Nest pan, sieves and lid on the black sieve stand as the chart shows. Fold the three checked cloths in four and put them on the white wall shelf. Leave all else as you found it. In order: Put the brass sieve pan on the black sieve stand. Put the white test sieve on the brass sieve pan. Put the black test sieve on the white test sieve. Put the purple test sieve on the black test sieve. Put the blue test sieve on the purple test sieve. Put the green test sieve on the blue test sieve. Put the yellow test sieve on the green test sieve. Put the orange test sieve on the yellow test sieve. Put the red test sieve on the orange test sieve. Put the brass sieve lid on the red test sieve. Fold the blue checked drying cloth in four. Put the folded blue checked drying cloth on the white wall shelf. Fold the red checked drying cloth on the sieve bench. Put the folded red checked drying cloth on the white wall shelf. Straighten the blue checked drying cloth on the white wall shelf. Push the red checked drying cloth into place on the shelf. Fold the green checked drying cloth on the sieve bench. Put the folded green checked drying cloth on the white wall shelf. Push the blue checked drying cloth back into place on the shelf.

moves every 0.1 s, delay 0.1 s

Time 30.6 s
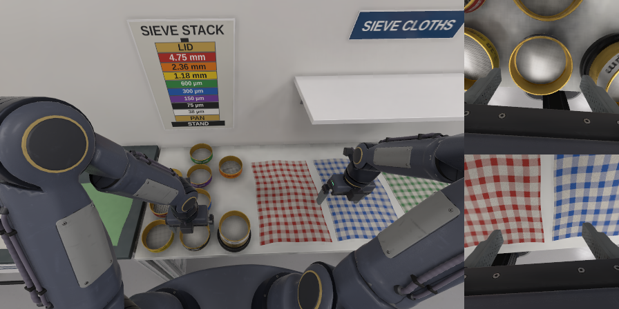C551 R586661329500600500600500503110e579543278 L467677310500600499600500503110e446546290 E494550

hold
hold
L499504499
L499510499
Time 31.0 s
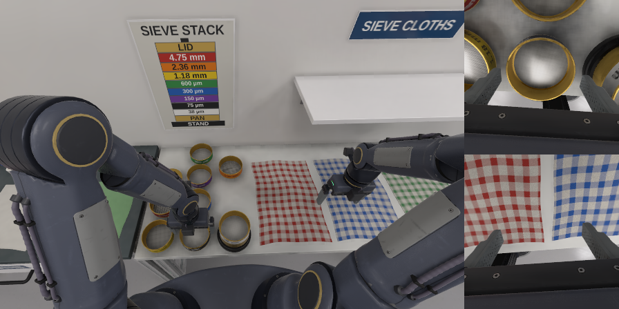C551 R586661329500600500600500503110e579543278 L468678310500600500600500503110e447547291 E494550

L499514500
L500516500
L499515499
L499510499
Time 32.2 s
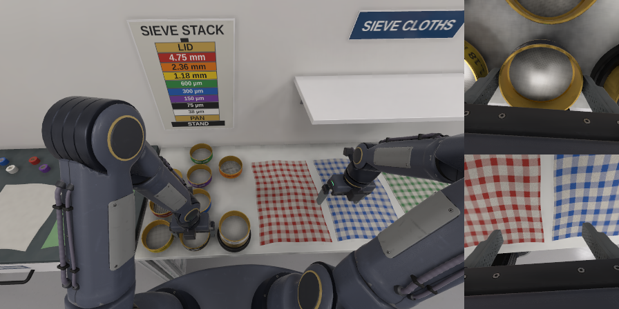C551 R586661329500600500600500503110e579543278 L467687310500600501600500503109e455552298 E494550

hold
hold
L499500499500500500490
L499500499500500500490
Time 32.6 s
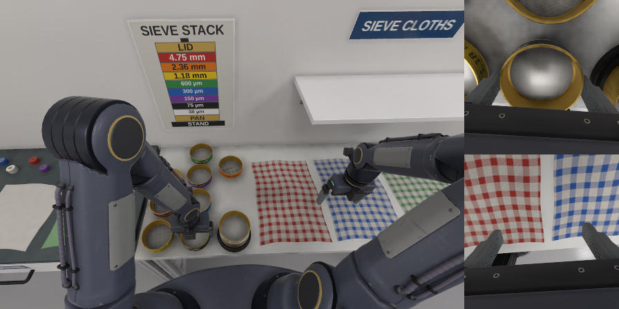C551 R586661329500600500600500503110e579543278 L467687310500600501600500503101e455552298 E494550

L499500499500500500490
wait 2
L499489499
L499476499e475485482
L500463499e466479471
L500455499e466477462
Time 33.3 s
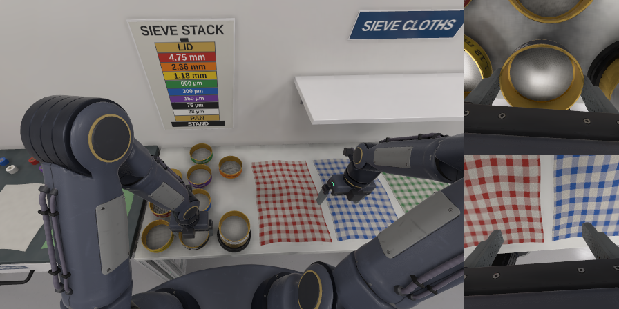C551 R586661329500600500600500503110e579543278 L467682310500600500600500503101e450549294 E494550

L502452499e470480459
L508456500
L523471501
L539485501
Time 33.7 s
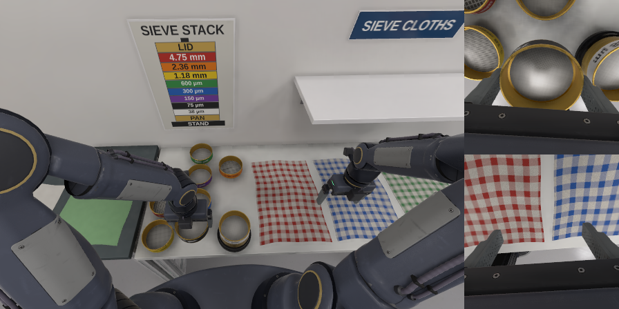C551 R586661329500600500600500503110e579543278 L469663310500600501600500503101e437540277 E494550

L547495502
L549499502
L547502501
L544504502
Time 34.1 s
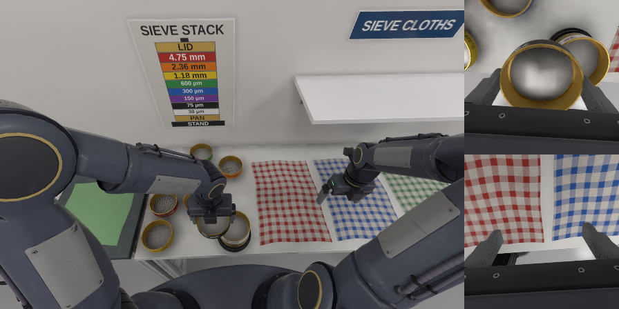C551 R586661329500600500600500503110e579543278 L488659311499600500600501503101e448541280 E494550

L528510501
L512514500
L502510499
hold
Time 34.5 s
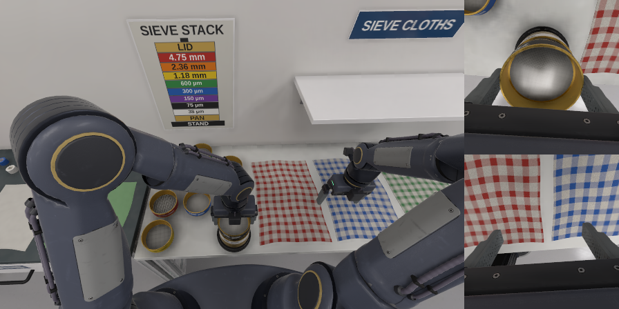C551 R586661329500600500600500503110e579543278 L501663312500600500600500503101e459544285 E494550

hold
hold
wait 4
L499501500
L499502500
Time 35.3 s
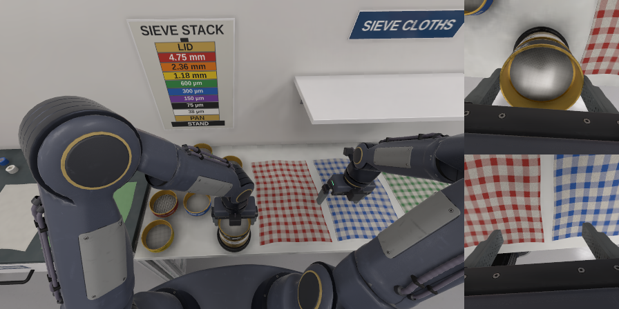C551 R586661329500600500600500503110e579543278 L501664312500600500600500503101e459545285 E494550

L499504499
L499505499
L499506499
L499506499
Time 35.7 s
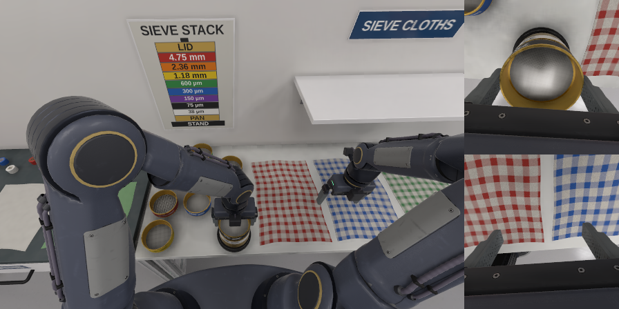C551 R586661329500600500600500503110e579543278 L501666312500600500600500503101e460546286 E494550

L499504499
L499502499
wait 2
L499503499500500499510
hold
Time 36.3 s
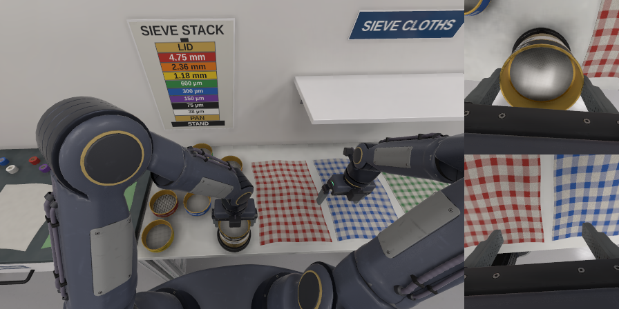C551 R586661329500600500600500503110e579543278 L501668313500600500600500503101e461546288 E494550

hold
hold
hold
hold
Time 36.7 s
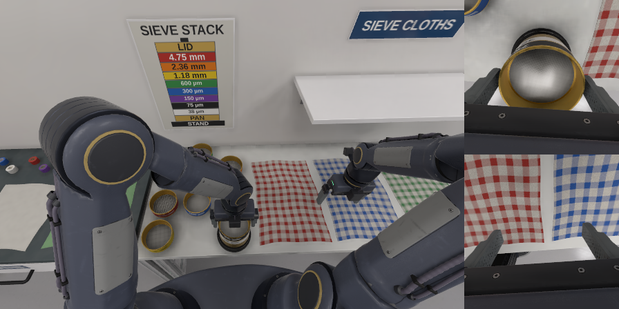C551 R586661329500600500600500503110e579543278 L501669312500600500600500503110e461547288 E494550

hold
hold
L499488499
L498476501
L493471510
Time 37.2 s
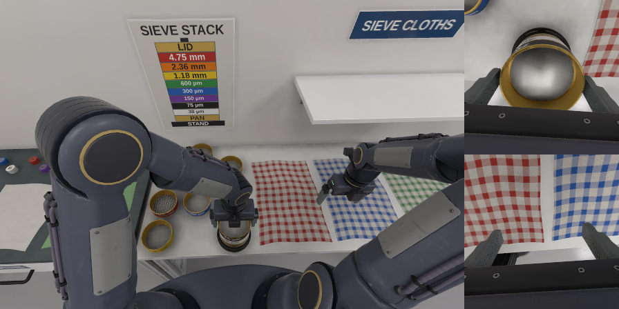C551 R586661329500600500600500503110e579543278 L501665312501600500600499503110e458544285 E494550

L486473520
L479483531
L475495538
L473503540
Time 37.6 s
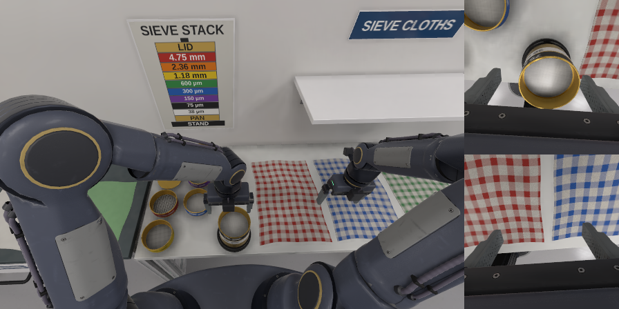C551 R586661329500600500600500503110e579543278 L496656321501600500600499503110e451543285 E494550

L474507540
L475511539
L476514537
L475516537
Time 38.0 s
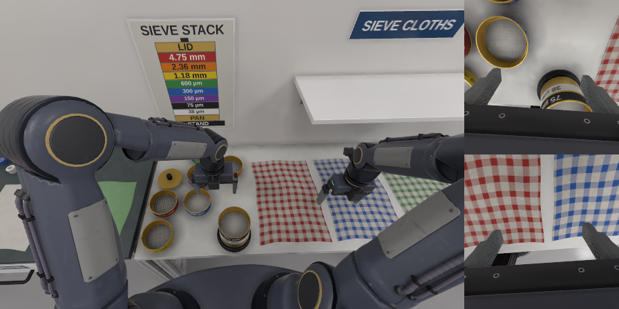C551 R586661329500600500600500503110e579543278 L483660341501600500600499503110e446550296 E494550

L475516537
L475516538
L476517537
L477519536
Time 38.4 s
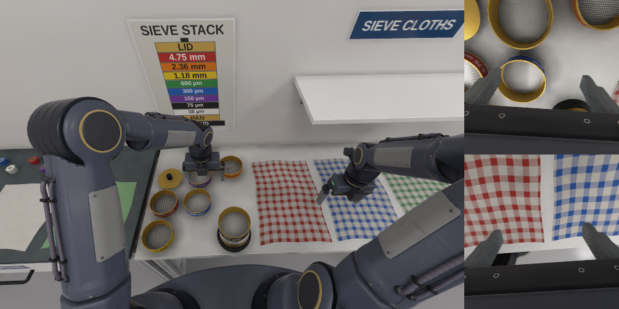C551 R586661329500600500600500503110e579543278 L474667356501600500600499503110e444557304 E494550

L479520533
L485520523
L492518512
L497510504
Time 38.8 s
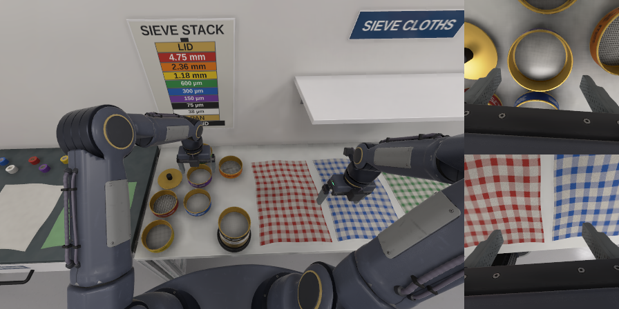C551 R586661329500600500600500503110e579543277 L465676369501600500600499503110e441568313 E494550

hold
L500499499
hold
hold
hold
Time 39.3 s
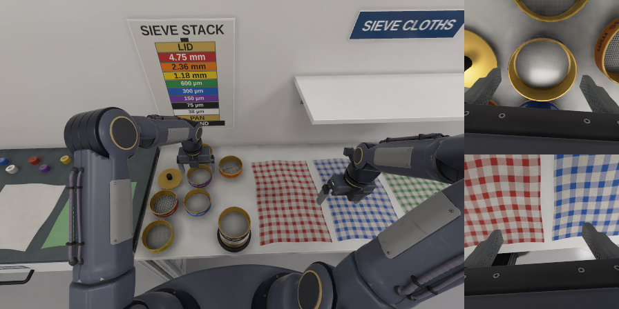C551 R586661329500600500600500503110e579543278 L465678371501600500600499503110e441570314 E494550

hold
L500499499
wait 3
L500504499
L500509499
L500515499
L500517499
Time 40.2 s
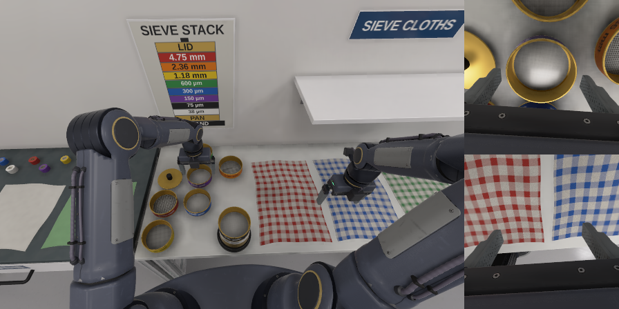C551 R586661329500600500600500503110e579543278 L465680371501600500600499503110e442571315 E494550

L499515499500499501500
L499510500
hold
L499501499
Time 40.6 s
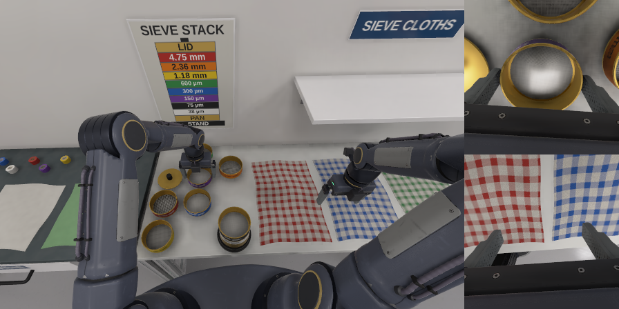C551 R586661329500600500600500503110e579543278 L465687371500600500600500504110e443575318 E494550

hold
hold
L500499499500500500486
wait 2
L499499499
hold
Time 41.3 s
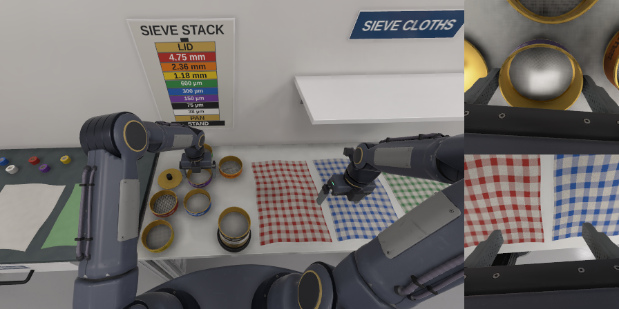C551 R586661329500600500600500503110e579543278 L465687371500600500600500504110e443575318 E494550

hold
L499499499500500499490
L499499499500500499490
L499499499500500500490
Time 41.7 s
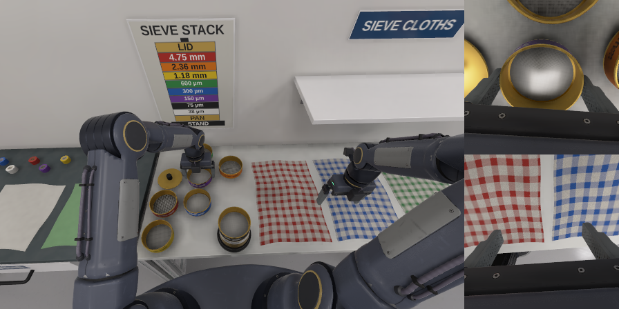C551 R586661329500600500600500503110e579543278 L465687371500600500600500504102e443575318 E494550

hold
hold
L500488499
L500476498
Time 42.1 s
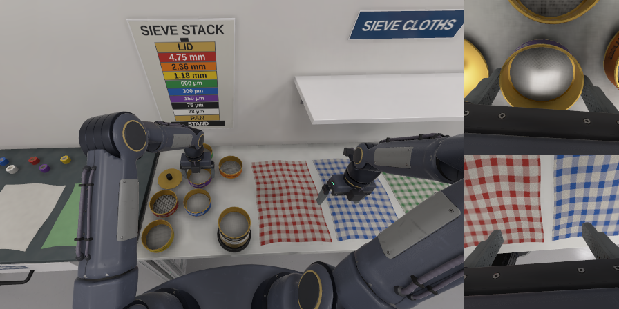C551 R586661329500600500600500503110e579543278 L465687371500600500600500504102e443575317 E494550

L503466494
L506461488500501500500
L512462479
L517468471
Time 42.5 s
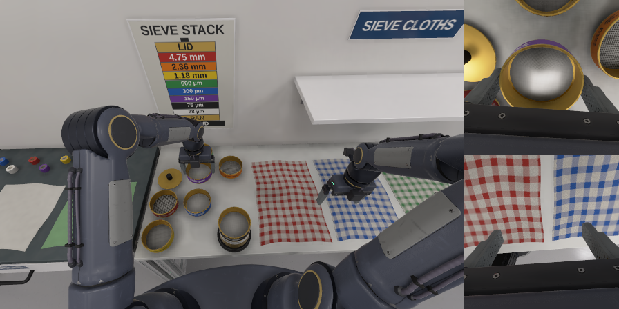C551 R586661329500600500600500503110e579543277 L466674369500600500600500503102e442566312 E494550

L519472468
L519473468
L519473466e500479477
L519475466
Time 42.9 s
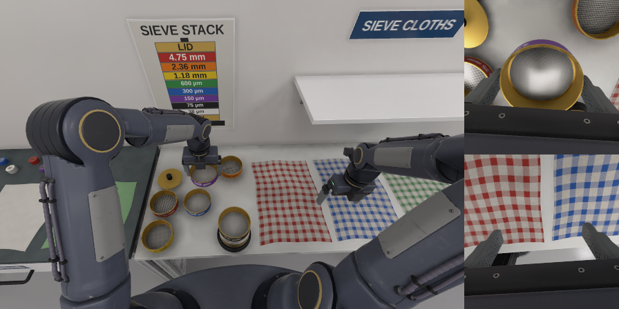C551 R586661329500600500600500503110e579543278 L475661356500600500600500503102e444555301 E494550

L521479464
L522485462
L522492461
L523496460
